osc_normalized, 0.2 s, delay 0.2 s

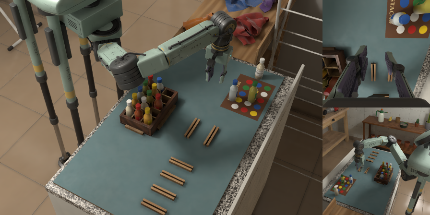R 635 184 164, -1 -1 -100, 97 25 -1, 36. Base. Camera 1285 -794 1273, -46 48 -74, 73 69 0

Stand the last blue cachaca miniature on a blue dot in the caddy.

[0.083, 0.158, -0.064, 0.000, 0.000, 0.000, 0.40, 0.000, 0.000, 0.000]
